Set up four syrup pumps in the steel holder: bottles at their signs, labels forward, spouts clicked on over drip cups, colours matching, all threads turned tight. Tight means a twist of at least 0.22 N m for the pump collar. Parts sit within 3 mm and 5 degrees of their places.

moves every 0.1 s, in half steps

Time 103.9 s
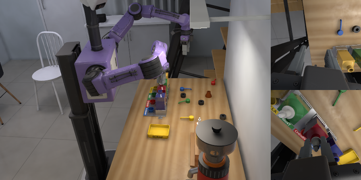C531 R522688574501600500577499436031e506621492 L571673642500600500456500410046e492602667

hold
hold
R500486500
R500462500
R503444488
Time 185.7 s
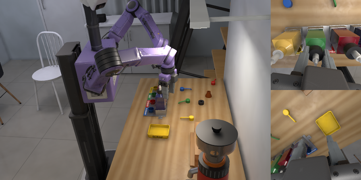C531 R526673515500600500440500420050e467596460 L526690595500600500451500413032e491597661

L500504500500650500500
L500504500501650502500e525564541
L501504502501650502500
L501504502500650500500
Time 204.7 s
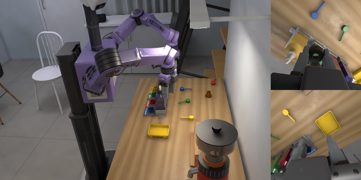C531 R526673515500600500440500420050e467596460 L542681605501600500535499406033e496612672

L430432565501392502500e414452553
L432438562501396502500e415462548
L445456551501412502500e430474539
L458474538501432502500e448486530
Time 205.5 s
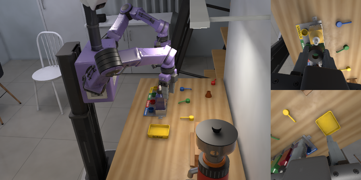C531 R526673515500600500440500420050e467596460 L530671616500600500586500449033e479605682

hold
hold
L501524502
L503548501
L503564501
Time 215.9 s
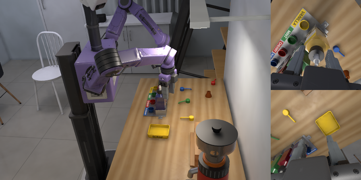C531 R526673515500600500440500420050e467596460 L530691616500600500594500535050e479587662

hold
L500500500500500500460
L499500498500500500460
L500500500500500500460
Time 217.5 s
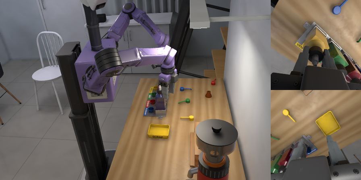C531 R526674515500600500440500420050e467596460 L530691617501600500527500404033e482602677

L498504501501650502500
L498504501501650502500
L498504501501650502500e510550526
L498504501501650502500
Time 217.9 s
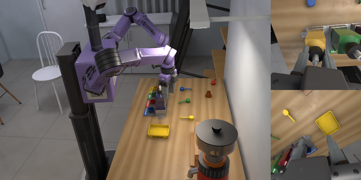C531 R526673515500600500440500420050e467596460 L530691616501600500456500410033e484610682

L498504501501650502500
L498504501501650502500e509544518
L498504501501650502500
L498504501501650502500
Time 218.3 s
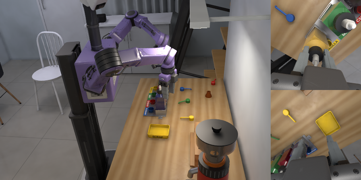C531 R526673515500600500440500420050e467596460 L530691616501600500402501482033e485617685

L499504503501650502500e504538513
L499504503501650502500
L499502503501650502500
L499502503501650502500
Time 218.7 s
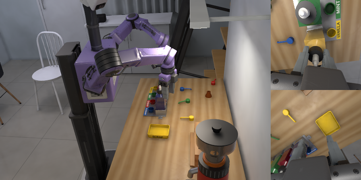C531 R526673515500600500440500420050e467596460 L530691616501600500420501560033e486622687

L498502501501650502500e505530506
L498504501501650502500
L498504501503650501500
L498502501501650502500
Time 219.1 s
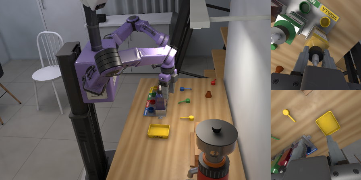C531 R526673515500600500440500420050e467596460 L530691616500600500480500598033e486627688

L499502503501650502500e504528505
L501502502501650502500
L501502502500652500500
L500502500502652499500e505532502
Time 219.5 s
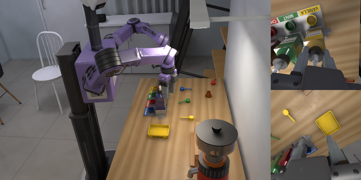C531 R526673515500600500440500420050e467596460 L530692617500600500559500581033e487631689

L500502500502650499500
L500502500500648500500
L500502500500618500500
L498502501500572500500
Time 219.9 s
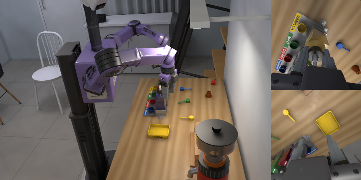C531 R526673515500600500440500420050e467596460 L530692617500600500600500508033e487635689

hold
L497502499500512500500
hold
hold
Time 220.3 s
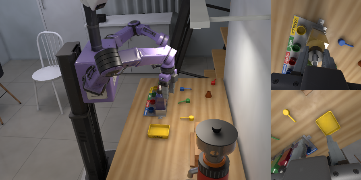C531 R526673515500600500440500420050e467596460 L530692617500600500600500499033e487635689

hold
L497502499500498500517
hold
L500502500
L500500500500500500500
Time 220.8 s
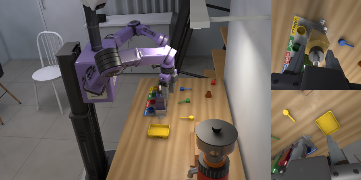C531 R526673515500600500440500420050e467596460 L530692617500600500600500500050e487635689

L500500500500490500500
L500500500500462500500e500498500
L500498500500434500500
L500498500500412500500
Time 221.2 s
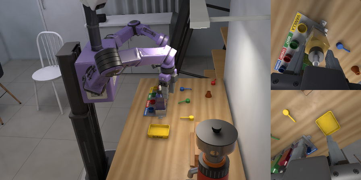C531 R526673515500600500440500420050e467596460 L530692617500600500598500522050e487635689

L500498500500404500500
L500500500500400500500e501492497
L500498500500408500500
L500500500500436500500
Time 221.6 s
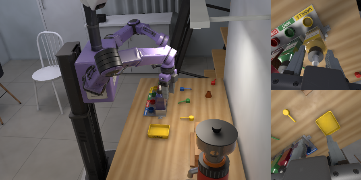C531 R526673515500600500440500420050e467596460 L530692617500600500574500568050e487633689

hold
L500500500500486500500
hold
hold
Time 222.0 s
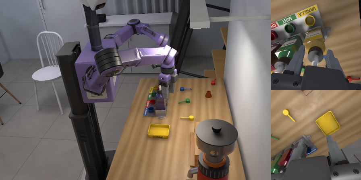C531 R526673515500600500440500420050e467596460 L530692617500600500566500575050e487633689

hold
L500500500500500500460
L500500500500500500460
L500500500500500500465
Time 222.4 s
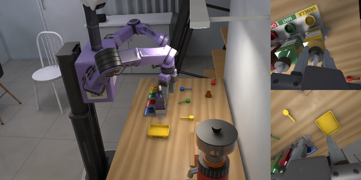C531 R526673515500600500440500420050e467596460 L530692617500600500566500575032e487633689

hold
L500500500500502500500
L500500500500532500500
L500500500500574500500
L500500500500582500500
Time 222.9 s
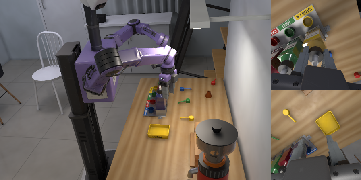C531 R526673515500600500440500420050e467596460 L530692617500600500580500560032e487633689

L500500500500558500500
hold
hold
L499500498500510500500
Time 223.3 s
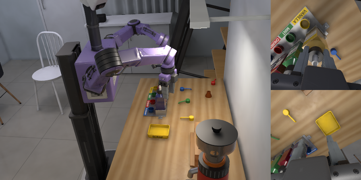C531 R526673515500600500440500420050e467596460 L530692617500600500589500546032e487634689

hold
hold
hold
L499500498500506500518
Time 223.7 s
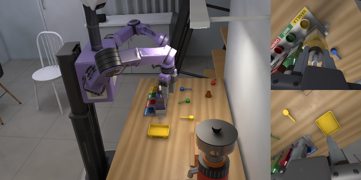C531 R526673515500600500440500420050e467596460 L530692617500600500589500545032e487634689

hold
hold
hold
L499492503
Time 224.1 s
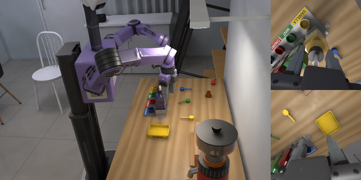C531 R526673515500600500440500420050e467596460 L530692616500600500590500543050e487634689

L498470501
L501446497500498500500
L508430489500494500500
L519430475500484500500
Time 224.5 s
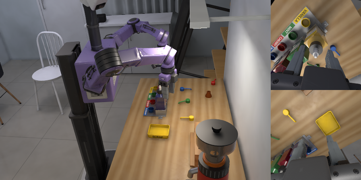C531 R526673515500600500440500420050e467596460 L530685616500600500590500544050e487631688

L540446449500470500500e544464454
L559466425500458500496e567466427
L575484403500448500500
L583500395500444500500
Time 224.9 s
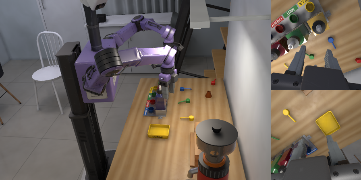C531 R526673515500600500440500420050e467596460 L540678604500600500577500564046e496625679

L583520393500440500500
L581542396499440498500
L574568406499438498500
L564590418499438498500e551532408
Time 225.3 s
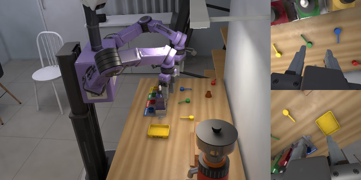C531 R526673515500600500440500420050e467596460 L552685588499600501552500586046e508623661

L555610431499438498500e545548418
L545622442499440498500
L537628453499440498500
L530622461498444496500
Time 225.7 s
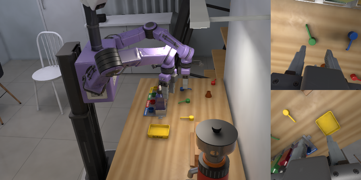C531 R526673515500600500440500420050e467596460 L560703579499600500521500598046e514630648

L523604473500454496500
L514580484501466497500
L508550494499478498500
hold
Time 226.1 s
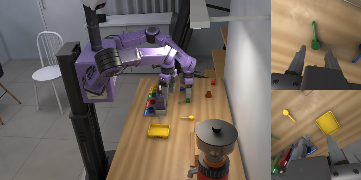C531 R526673515500600500440500420050e467596460 L562715576499600501503500600046e516636642

L500508500
hold
hold
L500520500e502516499
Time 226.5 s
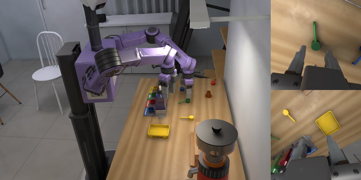C531 R526673515500600500440500420050e467596460 L562716576500600500501500600046e516636642

L500540500e503526496
L500554500e504536494
L500554500
L500544500
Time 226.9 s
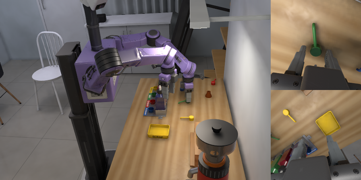C531 R527673515500600500440500420050e467596460 L562724576500600500501500600046e517641641

L500532500
L500520500
L500510500
hold
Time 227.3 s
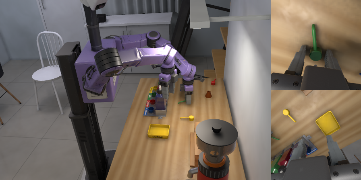C531 R526673515500600500440500420050e467596460 L562727576500600500501500600046e517643640

L500502500
L500500500500500500460
L500500500500500500460
L500500500500500500469
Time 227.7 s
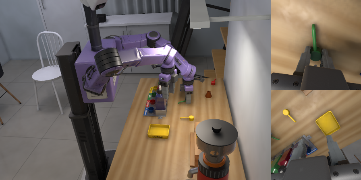C531 R526673515500600500440500420050e467596460 L562728576500600500501500600027e517643640

hold
L500496500
L498474501500502500500
L495448503500504500500
L487414506500510500500
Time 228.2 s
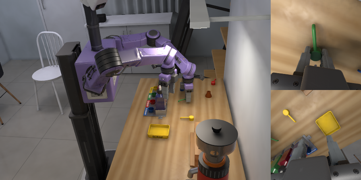C531 R527674515500600500440500420050e467596460 L562724576500600500502500600027e517641641

L481388511500516500500e489444537
L476372514500522500500e484436541
L472366516501524502500e481434538
L469364518501524502500e479434535
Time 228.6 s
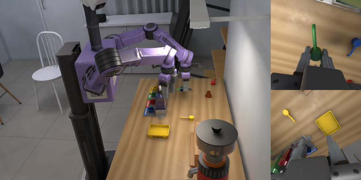C531 R526673515500600500440500420050e467596460 L559706578501600499512500599027e515631647

L465364519501524502500e475436536
L454368525501524502500e470440544
L442376531501524502500
L424392541501524502500
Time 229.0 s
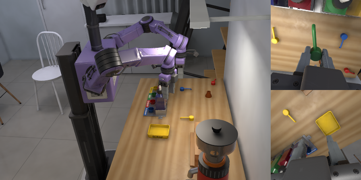C531 R526674515500600500440500420050e467596460 L552685581500600499525500597027e510621654

L411408550503524501500
L397432557503524501500
L389454561501524502500
L399476553501520502500e451496573
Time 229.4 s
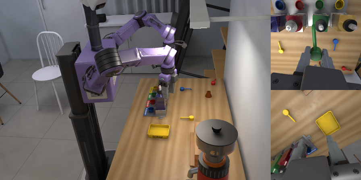C531 R526673515500600500440500420050e467596460 L535672591501600500539500592027e501614666

L417490545501516502500
L447498528
hold
L489500505
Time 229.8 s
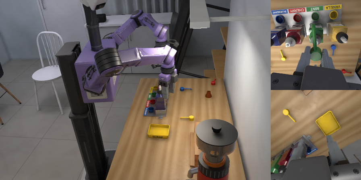C531 R526673515500600500440500420050e467596460 L526671595500600500543500590027e496615673

hold
hold
hold
L500524500
L500544500498500501500
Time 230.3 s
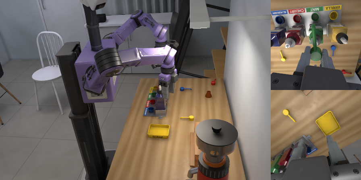C531 R526673515500600500440500420050e467596460 L526672595500600500543500590027e496615674

L500554500
L500546500
L500536500
L498532501
